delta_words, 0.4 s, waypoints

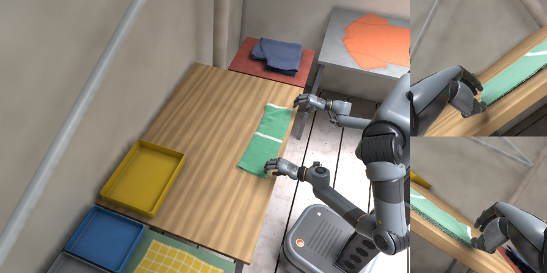R 490 1184 1240, -70 67 25, -63 -74 23, 23, tips 17 27 123, 25 67 125, 6 67 124, -14 67 121. L 297 1190 841, -53 81 26, 72 59 -37, 25, tips 17 -26 123, 25 -68 124, 6 -68 124, -14 -67 121. Base. Camera 1234, 0 75 66, 100 0 0

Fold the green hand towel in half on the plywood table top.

R right 3 away 1 open 1t500499500i500501500m500500500r500500500 L up 1 near 2 open 1t500500500i500500500m500500500r500500500 B500500501
